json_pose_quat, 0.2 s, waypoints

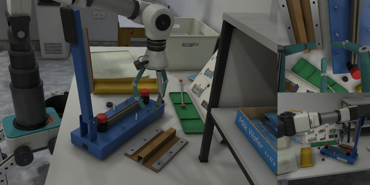R 288 -751 806, 0 -1 -100, 21 98 -1, 46, tips 0 -30 200, 25 14 200, -25 14 199. Base. Camera -184 -1440 1282, 46 76 -45, 87 -50 4
{"arm": {"position": [0.288, -0.751, 0.806], "rotation": [0.002, -0.108, -0.994, 0.005], "gripper": 0.046, "thumb": [0.000, -0.030, 0.200], "index": [0.025, 0.014, 0.200], "middle": [-0.025, 0.014, 0.199]}, "base": [0.000, 0.000, 0.000]}

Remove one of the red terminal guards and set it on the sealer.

{"arm": {"position": [0.304, -0.708, 0.820], "rotation": [0.001, -0.215, -0.977, -0.002], "middle": [-0.024, 0.015, 0.199]}}
